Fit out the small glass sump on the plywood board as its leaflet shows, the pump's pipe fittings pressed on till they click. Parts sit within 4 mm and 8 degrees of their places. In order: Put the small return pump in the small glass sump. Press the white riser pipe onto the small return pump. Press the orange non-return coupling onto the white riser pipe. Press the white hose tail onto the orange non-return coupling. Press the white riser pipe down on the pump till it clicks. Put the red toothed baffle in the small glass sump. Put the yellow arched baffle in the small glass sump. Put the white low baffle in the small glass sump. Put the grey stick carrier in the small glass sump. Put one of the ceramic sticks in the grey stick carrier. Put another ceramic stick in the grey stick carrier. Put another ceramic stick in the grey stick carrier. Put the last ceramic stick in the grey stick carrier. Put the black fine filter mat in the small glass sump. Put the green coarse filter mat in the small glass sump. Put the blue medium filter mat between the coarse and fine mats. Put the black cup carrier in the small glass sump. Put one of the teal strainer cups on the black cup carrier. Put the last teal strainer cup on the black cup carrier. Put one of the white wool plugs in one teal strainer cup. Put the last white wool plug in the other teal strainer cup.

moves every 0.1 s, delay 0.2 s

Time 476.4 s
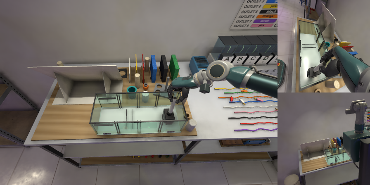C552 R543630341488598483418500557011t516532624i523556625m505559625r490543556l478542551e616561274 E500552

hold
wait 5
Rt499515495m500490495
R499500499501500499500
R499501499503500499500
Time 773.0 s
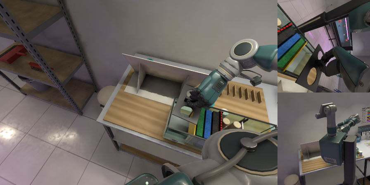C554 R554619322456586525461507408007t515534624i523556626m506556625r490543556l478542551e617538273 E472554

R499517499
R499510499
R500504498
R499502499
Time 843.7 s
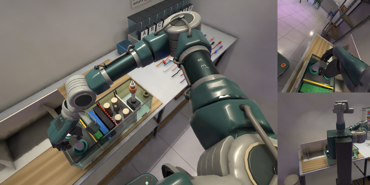C554 R443625286498600499419498442025t515526624i524566626m506567625r490543556l478542551e532556337 E472554

R499508498
R499507498
R499506499
R500504499e500500500
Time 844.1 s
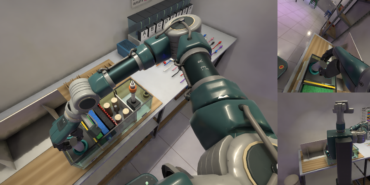C554 R443628286497600498417496445025t515526624i524566626m506567625r490543556l478542551e533559337 E472554

R500505498
R500508498
R500518499
R499526499
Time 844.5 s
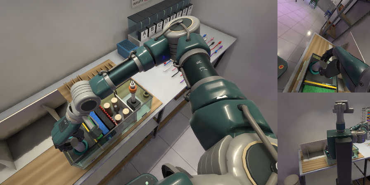C554 R443631286497600498417496445025t515526624i524566626m506567625r490543556l478542551e532560337 E472554

R499524498500500501500
R500516498
R500509499
R500505499
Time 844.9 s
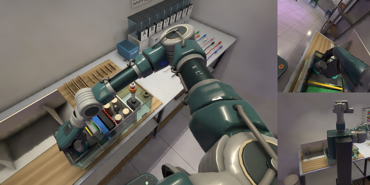C554 R443640286496600498417496445025t515526624i524566626m506567625r490543556l478542551e532566336 E472554

hold
R500501498
Rt501510498m500494498
hold
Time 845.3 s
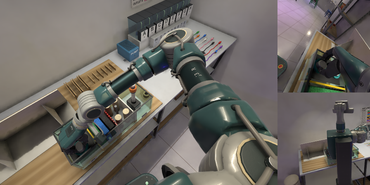C554 R443642286496600498417496445025t515526624i524566626m506567625r490543556l478542551e532567336 E472554

R499500499
hold
hold
hold
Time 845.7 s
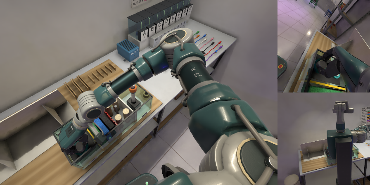C554 R443642286496600498417496445025t515527624i524566626m506566625r490543556l478542551e532567336 E472554

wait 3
Rt500505499i500498499m500497499
Rt500499500i500499500m500499500
Ri500501500m500501500
Rt500499500i500502500m500502500
Rt500499500i500503500m500503500
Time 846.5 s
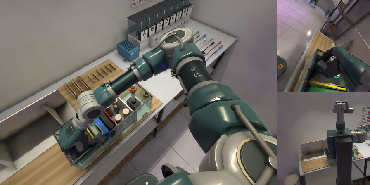C554 R443642286496600498417496445028t515524625i524566626m506567626r490543556l478542551e532567336 E472554

Rt500498500i500503500m500503500
Rt500492500i500508500m500508500r500500503l501498502
Rt500493500r500499504l500499502
Rt500496500r500498507l500498505
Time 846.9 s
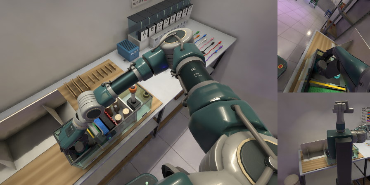C554 R443642286496600498417496445036t515521625i524571626m506572626r490542557l478541552e532567336 E472554

Rl500500504
Rr500500503l500499502
Rr500500502l500500502
Rm500499500r500500502
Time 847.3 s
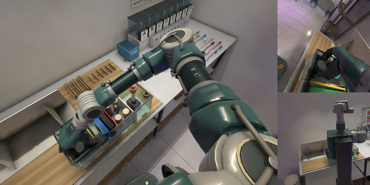C554 R443642286496600498417496445045t515517625i524576626m506577626r490541564l478540557e532567336 E472554

hold
Rr500500502l501500501
Rl501500501
hold
R500495498l500499501
R500488498e500488502
R500478498e500483502
R501470498
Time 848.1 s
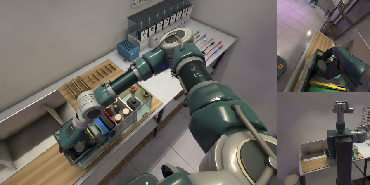C554 R443641286496600498417496445044t515517625i524576626m506576626r490541566l479539559e532565337 E472554

R506464497
R513461494
R521462490
R528467488500500499500
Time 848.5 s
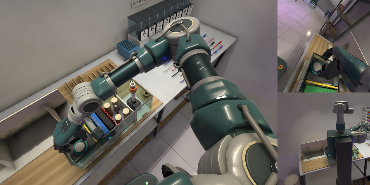C554 R445627285496600498417495445044t515517625i524576626m506576626r490541566l478539559e536556338 E472554

R529473488
R527479488e524483497
R523484490e520487496
R518488492
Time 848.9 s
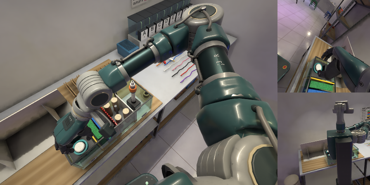C554 R454615282496600498417496445044t515517625i524576626m506576626r490541566l478539559e544550337 E472554

R512491494
R508494495
R504496496
hold
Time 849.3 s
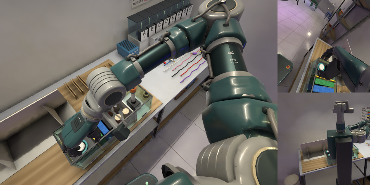C554 R463609279496600498417496445044t515517625i524576626m506576626r490541566l478539559e552546336 E472554

hold
hold
hold
hold
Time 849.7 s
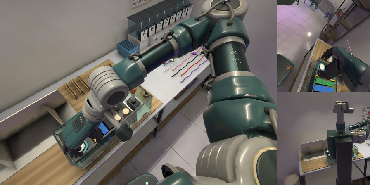C554 R464609278496600498417496445044t515517625i524576626m506576626r490541566l478539559e552546336 E472554

hold
hold
hold
hold
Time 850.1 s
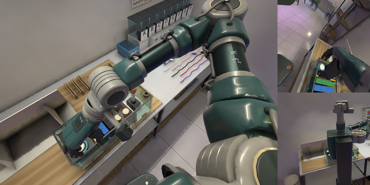C554 R464609278497600498417496445044t515517625i524576626m506576626r490541566l478539559e552546336 E472554

hold
hold
hold
hold
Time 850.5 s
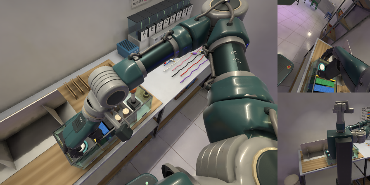C554 R464609278497600498417496445044t515517625i524576626m506576626r490541566l478539559e552546336 E472554

done
